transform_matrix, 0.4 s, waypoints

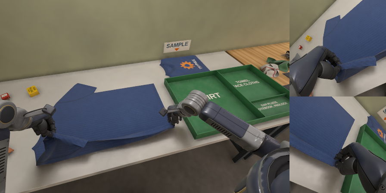R 454 -254 80, -18 0 -98, 98 -1 -18, 0, tips 14 51 120, 22 59 126, 3 58 125, -12 51 122, -28 54 109. L 474 250 175, -18 0 -98, -98 1 18, 0, tips 14 -47 121, 20 -58 125, 4 -57 125, -12 -53 122, -27 -55 109. Base. Head -15 45. Camera 112 -21 659, 68 -18 -71, -26 -97 0
right matrix: 0.013 0.983 -0.183 0.454 1.000 -0.013 0.004 -0.254 0.001 -0.184 -0.983 0.080; gripper: 0.000; thumb: 0.014 0.051 0.120; index: 0.022 0.059 0.126; middle: 0.003 0.058 0.125; ring: -0.012 0.051 0.122; little: -0.028 0.054 0.109
left matrix: -0.011 -0.983 -0.184 0.474 -1.000 0.012 -0.003 0.250 0.005 0.184 -0.983 0.175; gripper: 0.000; thumb: 0.014 -0.047 0.121; index: 0.020 -0.058 0.125; middle: 0.004 -0.057 0.125; ring: -0.012 -0.053 0.122; little: -0.027 -0.055 0.109
base: 0.000 0.000 0.000
head: -0.263 0.784

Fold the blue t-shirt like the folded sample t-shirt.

right matrix: 0.006 0.976 -0.217 0.465 1.000 -0.005 0.005 -0.255 0.003 -0.217 -0.976 0.077; thumb: 0.020 0.078 0.102; index: 0.020 0.035 0.115; middle: 0.005 0.047 0.120; little: -0.028 0.055 0.109
left matrix: -0.012 -0.977 -0.213 0.522 -1.000 0.014 -0.007 0.248 0.010 0.212 -0.977 0.167; thumb: 0.020 -0.077 0.102; index: 0.020 -0.036 0.115; middle: 0.004 -0.047 0.119
